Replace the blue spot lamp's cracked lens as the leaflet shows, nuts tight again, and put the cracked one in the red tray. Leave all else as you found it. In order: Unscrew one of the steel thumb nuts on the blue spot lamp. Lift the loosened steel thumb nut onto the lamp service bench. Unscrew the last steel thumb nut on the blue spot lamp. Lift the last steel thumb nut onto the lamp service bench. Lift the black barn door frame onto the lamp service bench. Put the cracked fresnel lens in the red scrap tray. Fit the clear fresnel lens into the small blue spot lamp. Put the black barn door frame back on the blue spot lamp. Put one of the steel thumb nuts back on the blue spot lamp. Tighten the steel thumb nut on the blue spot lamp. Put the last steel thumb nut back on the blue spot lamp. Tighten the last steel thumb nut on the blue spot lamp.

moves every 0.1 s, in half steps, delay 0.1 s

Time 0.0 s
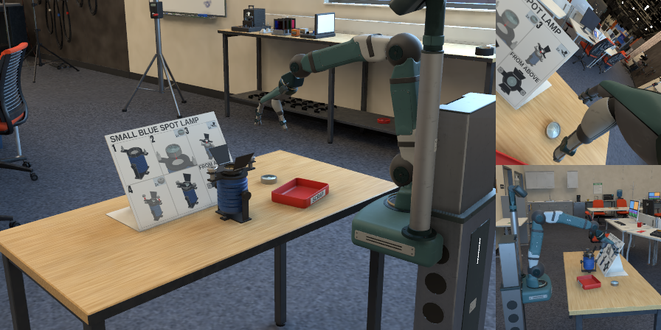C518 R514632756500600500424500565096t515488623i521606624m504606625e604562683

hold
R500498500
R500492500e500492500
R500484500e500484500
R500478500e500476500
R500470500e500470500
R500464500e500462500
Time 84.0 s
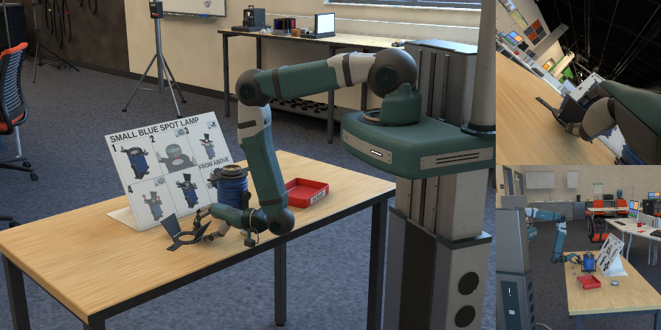C518 R463679647433569527438428530026t515527624i521567625m504567625e501577635

R511480494t500483500i501517500m500516500
R519460491t500478500i500523500m500522500
R528444496498502496500i500518500
R530436506495504490500
R534428523494508483500t500496500
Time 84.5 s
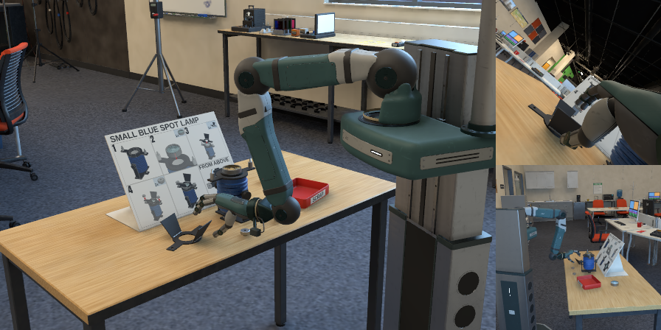C518 R468668647436572527436431532069t515505624i521589625m504589625e500565637

R536424538491512478500
R533424549488514475500
R531428555485516472500
R528436558485516472500
R525444561485516472500
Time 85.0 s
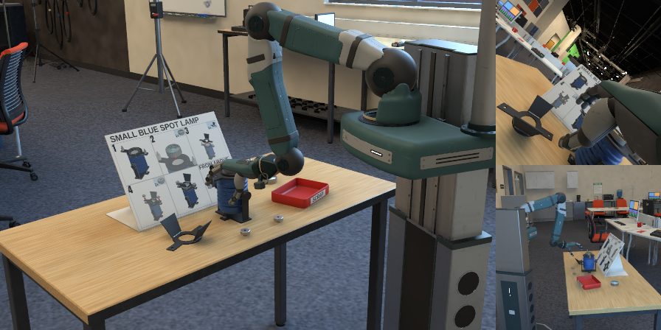C518 R478650659458587524427452548072t515503624i521590625m504590625e511530643

R519454566485514472500
R514460570483514474500
R512468573482514473500
R509474576480514474500
R505484580480514474500
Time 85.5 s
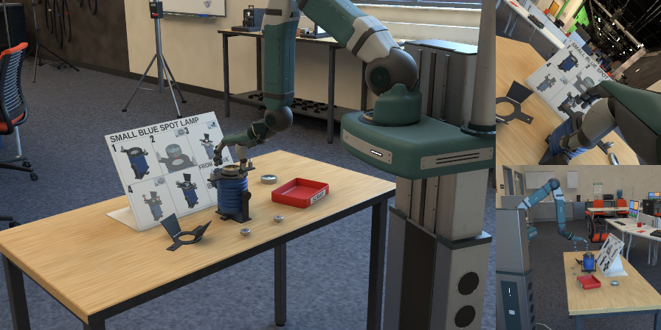C518 R482641675481597515426476563072t515503624i521590625m504590625e525511643

R501492582481512477500
R500506571484510480500
R501520552487506485500t500501500i500499500
R501534528494504492500t500506500i500496500m500498500
R501540511t500503500m500496500
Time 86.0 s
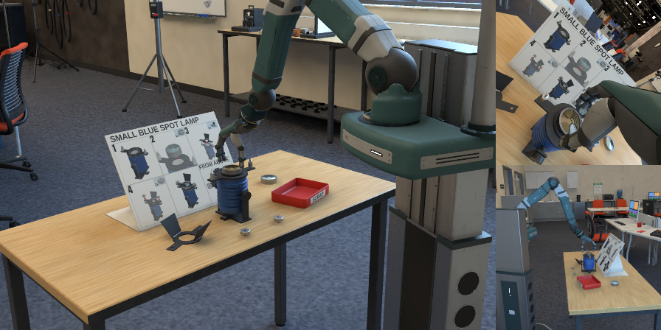C518 R482644692500600500430500571070t515505624i521589625m504590625e531510649

R502526504500500500500t500506500i500496500m500497500
Rt500501500i500499500m500500501
Rt500499500m500499500
Rt500505500i500495500m500495500
Rt500505500m500495500
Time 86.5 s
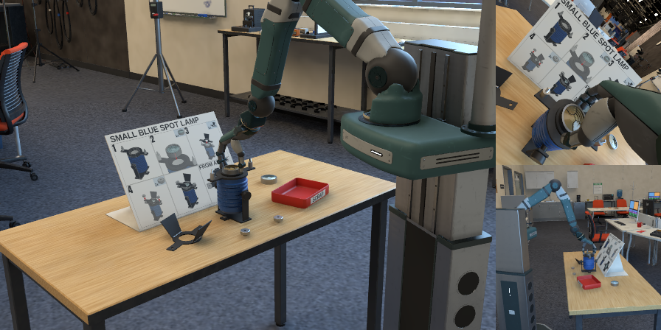C518 R483647692500600500430500571063t515508624i521585625m504586625e529513650

Ri500495500m500495500
Rt500504500i500495500m500495500
Rt500499500i501500500m500495500
Ri500501500m500495500
Rt500503500i500498500m500499500
Rt501510499i499494499m500497499
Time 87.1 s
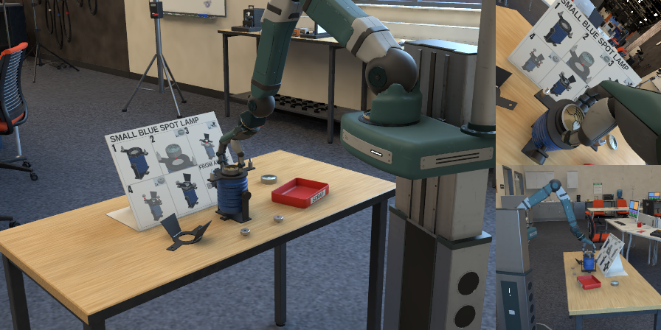C518 R483647692500600500430500571055t515511624i521582625m504580626e529513650

Rt501516499i499490499m500495499
Rt501516498i500489499m500494498
Rt501516498i500488499m500492499
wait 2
R500484500m501494499
R501468501
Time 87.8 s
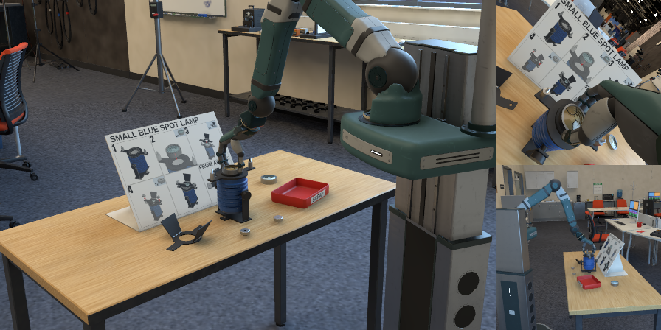C518 R483647692500600500430500571051t515513624i521580625m504579625e530512650

R515462508504504504500
R528462517509508508500
R549462529515512513500
R570466542519516515500
R584478553519522515500
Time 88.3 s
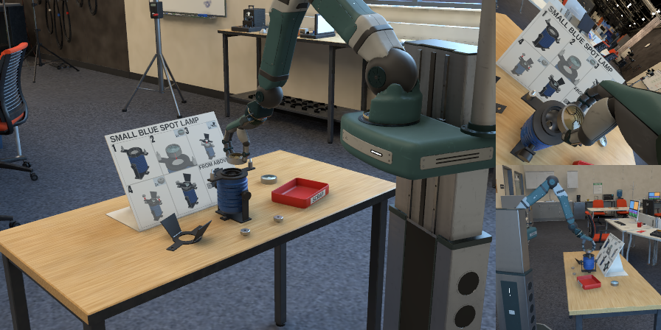C518 R488638696494600507434491575051t515513624i522580625m504579625e536506649

R589494557516524512500
R590514558510524507500
R589532560504524501500
R585548558497522497500
R579558556491520495500
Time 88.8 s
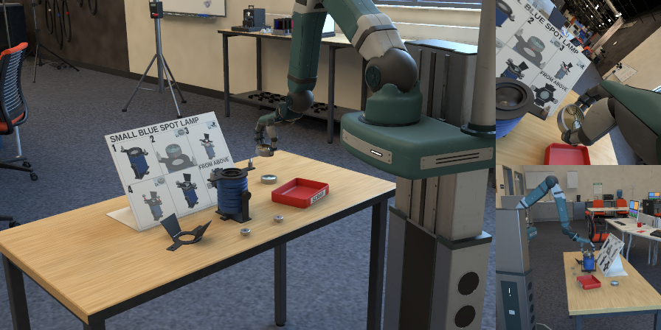C518 R513639712489597520454477586051t515513624i522580625m504579625e547510661

R575566552485518492500
R572572549483518492500
R566578547481516491500
R559578543480514492500
R542570531486510495500
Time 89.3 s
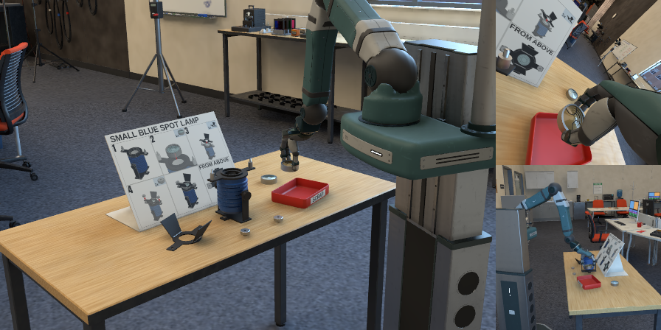C518 R531659725498600506468494594051t515513624i522580625m504579625e554525673

R528556517491506498500
R513530506
R504508501
hold
hold
